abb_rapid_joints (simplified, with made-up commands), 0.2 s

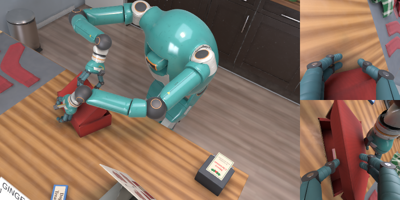R joints 99 52 -58 119 62 -88 95, 522 -38 139, 47 18 -86, 88 -20 44, 46, tips 0 -33 144, 12 30 146, -12 30 146. L joints 97 32 -60 67 -101 58 -44, 667 -60 49, 29 -50 -81, -16 -86 48, 36, tips 0 27 146, 12 -26 146, -12 -26 146. Torso joints 391. Base. Camera 1001 817 1128, -50 -48 -72, -77 63 12
T_ROB_R: MoveAbsJ [99.0,51.6,-57.9,119.4,62.3,-88.2,95.4], v10, fine, tool0;
T_ROB_R: g_MoveTo 46.0;
T_ROB_R: Set_thumb [0.0,-33.2,144.4];
T_ROB_R: Set_index [11.5,29.7,145.7];
T_ROB_R: Set_middle [-11.5,30.2,145.7];
T_ROB_L: MoveAbsJ [96.7,32.2,-59.9,66.9,-101.5,57.7,-43.9], v10, fine, tool0;
T_ROB_L: g_MoveTo 36.2;
T_ROB_L: Set_thumb [0.0,27.2,145.8];
T_ROB_L: Set_index [11.5,-26.3,146.5];
T_ROB_L: Set_middle [-11.5,-25.9,146.3];
Set_torso [391.4];
Set_base [0.0,0.0,0.0];

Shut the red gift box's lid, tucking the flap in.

T_ROB_R: MoveAbsJ [97.5,50.3,-61.8,124.2,51.5,-90.2,101.6], v100, fine, tool0;
T_ROB_R: g_MoveTo 43.6;
T_ROB_R: Set_thumb [0.0,-31.7,144.5];
T_ROB_R: Set_index [11.5,29.3,145.6];
T_ROB_R: Set_middle [-11.5,29.8,145.5];
T_ROB_L: MoveAbsJ [96.4,32.5,-60.0,67.7,-102.1,57.2,-42.8], v20, fine, tool0;
T_ROB_L: Set_thumb [0.0,27.2,145.9];
T_ROB_L: Set_index [11.5,-26.4,146.4];
T_ROB_L: Set_middle [-11.5,-26.4,146.3];
